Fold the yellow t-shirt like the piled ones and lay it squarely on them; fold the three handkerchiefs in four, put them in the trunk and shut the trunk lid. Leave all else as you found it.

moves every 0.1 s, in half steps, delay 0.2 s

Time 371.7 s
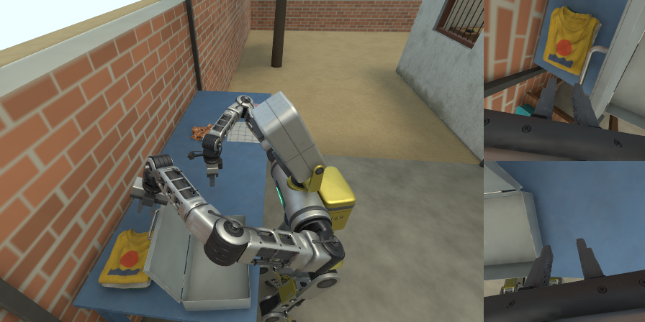C540 R467700451493600500480498598036e503640516 L423665384458591498590543503024e493628333

R506508475500464500500e485488484 L575502504500500492500
R506508475500464500500 L577508504500500490500
R504510474502464499500 L577512504501500488500e515488479
R505510472502464499500 L575516504501500486500e514490483
R505508472500464498500 L573520503501500486500
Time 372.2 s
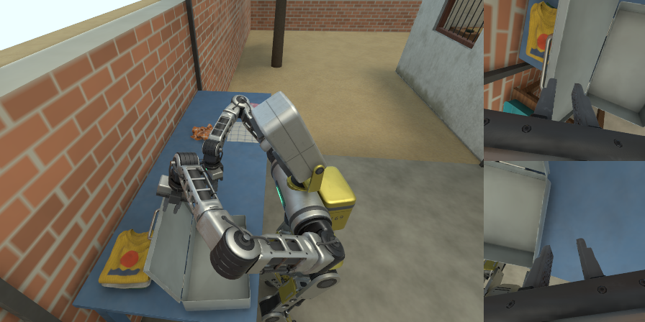C540 R469702444494600499449498586036e499638512 L444666385462593498592538503024e498624324

R506508475500464498500 L574526501499500485500
R504508474500464498500 L572532499500498484500
R504508474500464498500 L566540489502496482500
R504508474502464499500 L558546481502494484500
R504510474502464500500e481492477 L551550475501494486500e507514471
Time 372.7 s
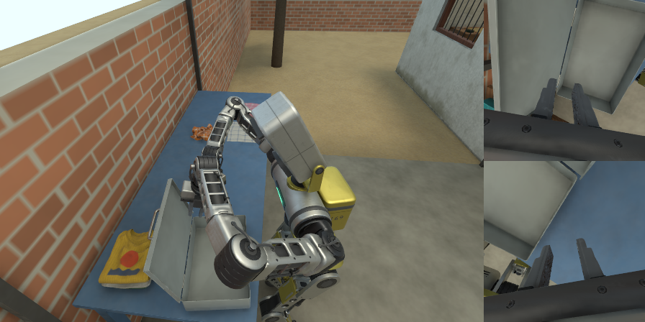C540 R470704437496600498423498564036e493637507 L464672385475597498597525504024e501623319

R504508474500464500500 L546552470501496486500e508516467
R506508475500464498500 L539554466501496486500
R506508475500464498500 L532558462501496488500
R504508474502464499500 L526560459500496490500
R504508474502464499500 L524558459500496490500
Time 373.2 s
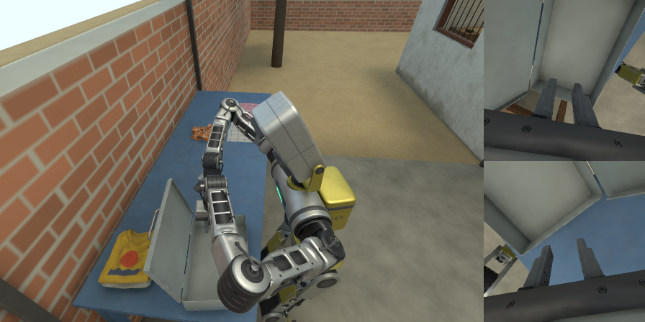C540 R472707430498600499406498534036e487636500 L476687378487599499599513509024e503628310

R504510474500466498500 L519558457500496490500
R504508476500466498500 L514558458500496490500e514530466
R505508479500466498500 L509554461500496492500
R505506479500470500500 L507548465499496494500
R502506482500478500500 L503538472501498494500
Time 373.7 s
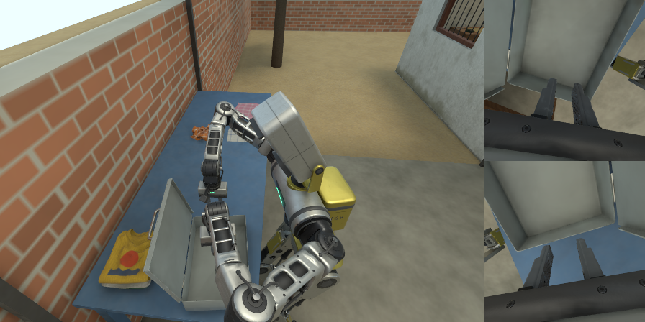C540 R473709423500600500400500501036e482637494 L482703366497600499599503513024e505637300

R501504488500484500500e494494484 L501526478
L501514488
R502500500500498500500
hold
R500500500
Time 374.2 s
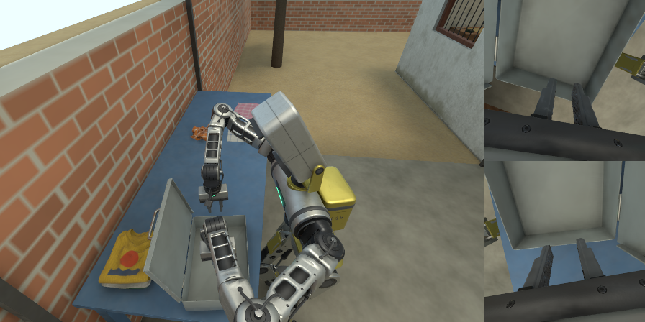C540 R473710420500600500401500485036e480636490 L482710360500600500599500515024e508643294

hold
hold
B496500495
B487500482
L501498502 B475501464
R503498503 B465502448
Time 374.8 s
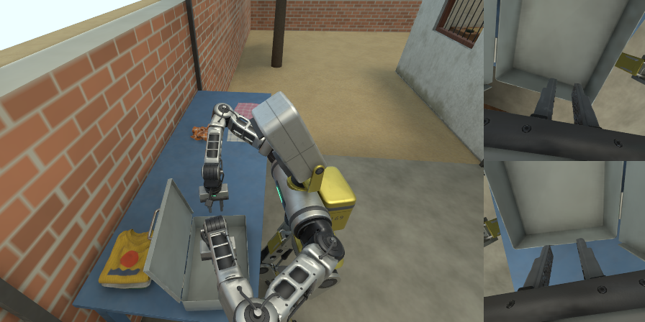C540 R474710421500600500401500486036e481636490 L483710361500600500599500513024e508643295

R504500503 B459502440
R502500502 B459502440
L500500500 B465502448
B475501462
B487500480
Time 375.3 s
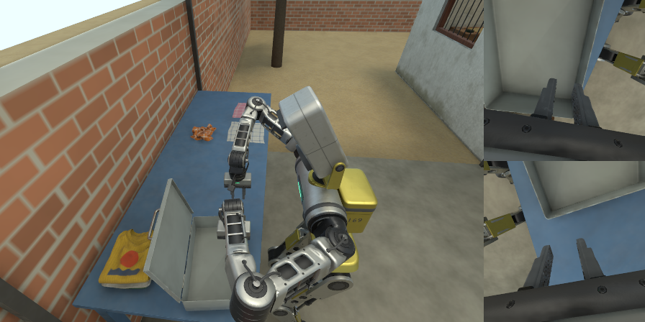C540 R500710440500600500400500506036e516637505 L496710379500600500600500494024e507643308

R496502498 B497500493
L498502498 B502500494
R498500498 B502500487
B500500479
B499500471
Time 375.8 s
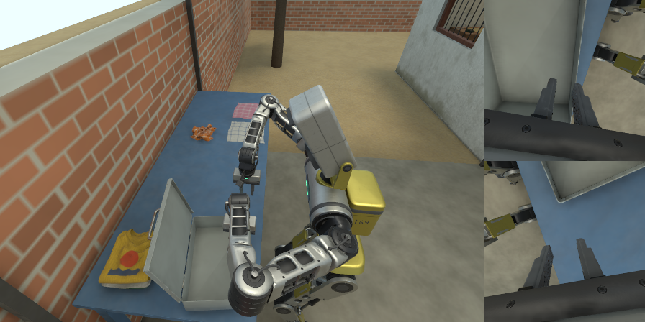C540 R506710444500600500401500513036e531637509 L499710384500600500599500487024e506643313

B499500465
L498500502 B500500458
B500500453
B500500447
R502500502 B500500442
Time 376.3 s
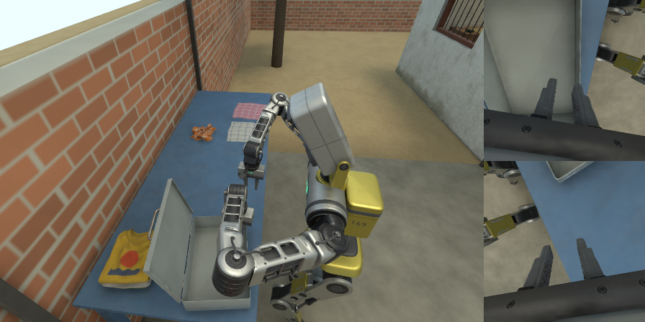C540 R512710454500600500403500525036e544636515 L497710396500600500597500475024e496643323

B500500436
B500500432
B500500428
B500500425
B500500422
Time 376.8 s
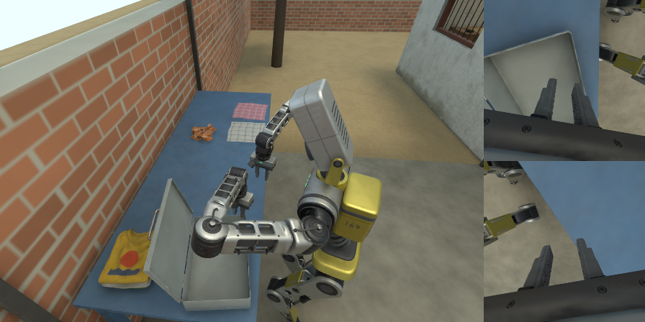C540 R526710470500600500412500547036e570637522 L498710417500600500588500453024e481643346

B500500419
B500500417
B500500416
B500500416
B500500415
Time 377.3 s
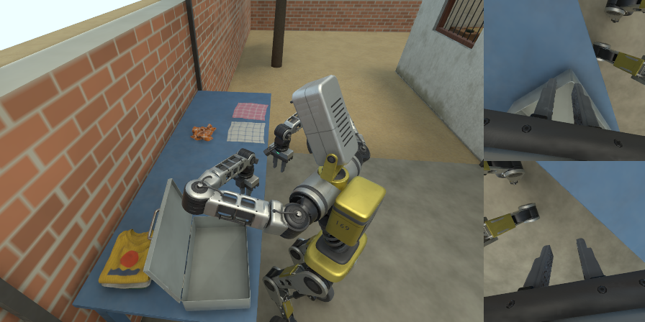C540 R549710485500600500430500571036e606637521 L506710443500600500570500429024e468643380

B500500415
L502500501 B500500416
B500500418
B500500421
B500500423
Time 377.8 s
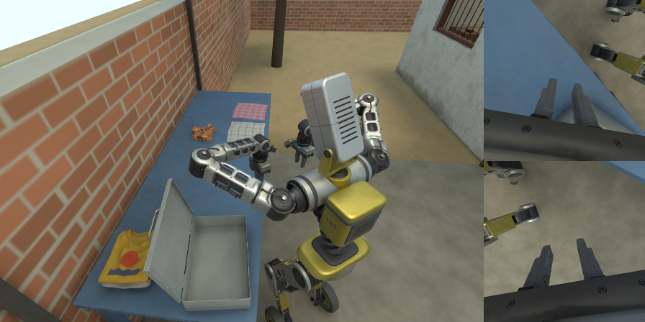C540 R577710493500600500456500590036e642637510 L523710467500600500544500410024e467643419

B500500426
B500500430
B500500434
L498500499 B500500438
B500500444
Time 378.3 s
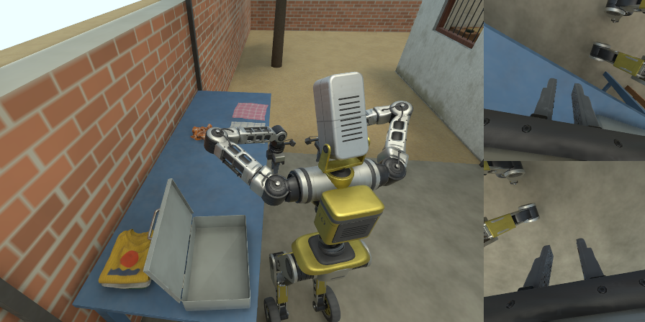C540 R602710493500600500483500598036e670637490 L543710482500600500517500402024e476643452

B500500450
B500500455
B500500461
B500500468
R498500502 L498500498 B500500474
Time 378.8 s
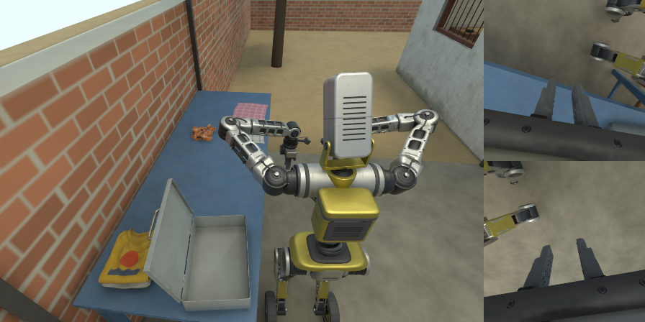C540 R619710488500600500502500600036e686637471 L559710489500600500498500400024e488643474

B500500481
B500500488
hold
B502500499
B506500500
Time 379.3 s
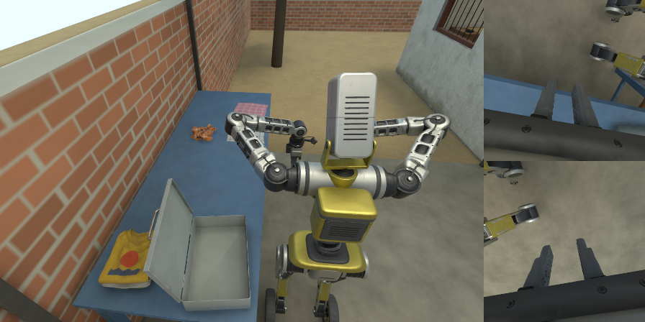C540 R625710485500600500510500600036e691637462 L565710491500600500490500400024e495643482

B511500500
B515500500
B520500500
B525500500
B529500500
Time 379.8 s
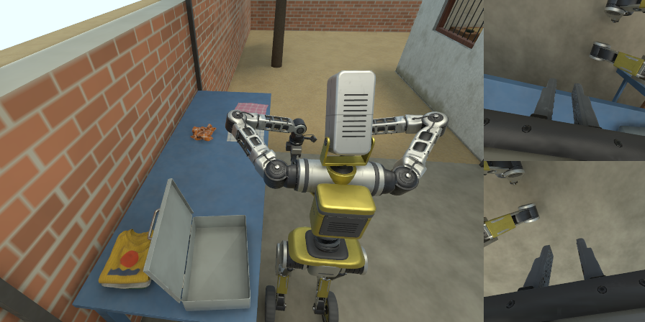C540 R626710491500600500510500600036e691637466 L566710496500600500490500400024e495643486

B533500500
B537500499
B541500499
B545500500
B549500500
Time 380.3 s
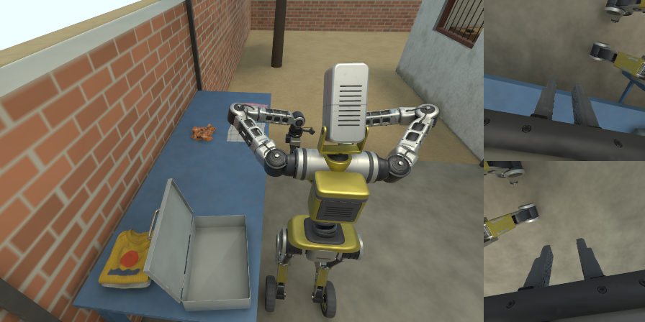C540 R627710508500600500510500600036e693636482 L567710513500600500490500400024e497643503

B552500500
B555500500
B559500500
B562500500
B564500500
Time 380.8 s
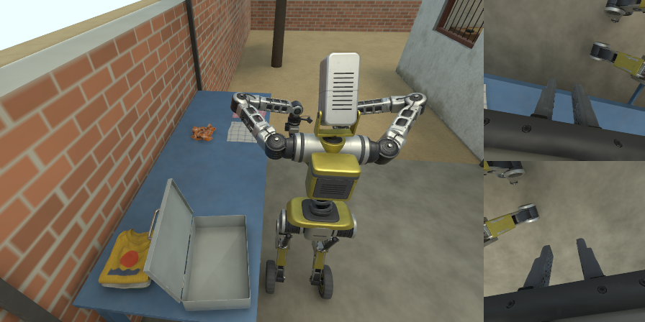C540 R630710536500600500510500600036e696636509 L570710541500600500490500400024e499643529

B566500499
B568500499
B570500500
B572500500
B574500500
